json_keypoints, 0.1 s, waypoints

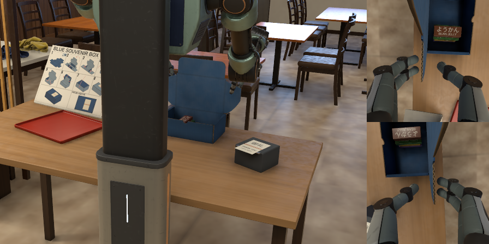R 590 -163 196, 3 34 -94, 99 -12 -1, 33, tips 0 -26 146, 12 25 147, -12 25 147. L 625 137 198, -4 -34 -94, -99 12 0, 34, tips 0 26 145, 12 -25 146, -12 -25 146. Base. Camera -1302 -469 715, 91 25 -33, 27 -96 3
{"right": {"points": [585.8, -204.5, 309.0, 563.4, -160.4, 196.4, 616.4, -166.6, 196.1], "thumb": [0.0, -25.7, 145.6], "index": [11.5, 24.8, 146.6], "middle": [-11.5, 24.6, 146.7]}, "left": {"points": [629.4, 177.6, 310.7, 597.9, 139.8, 198.0, 651.1, 133.6, 198.0], "thumb": [0.0, 26.0, 145.5], "index": [11.5, -24.9, 146.4], "middle": [-11.5, -24.5, 146.3]}, "base": [0.0, 0.0, 0.000]}

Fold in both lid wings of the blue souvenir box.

{"right": {"points": [585.5, -204.9, 309.5, 563.0, -160.8, 196.9, 616.4, -167.0, 196.7], "thumb": [0.0, -26.0, 145.6], "index": [11.5, 25.1, 147.0], "middle": [-11.5, 25.0, 146.9]}, "left": {"points": [628.9, 177.0, 310.7, 597.1, 139.3, 198.1, 650.9, 133.0, 198.0], "thumb": [0.0, 26.1, 145.6], "index": [11.5, -25.3, 146.4], "middle": [-11.5, -24.8, 146.5]}, "base": [0.1, -0.3, 0.001]}
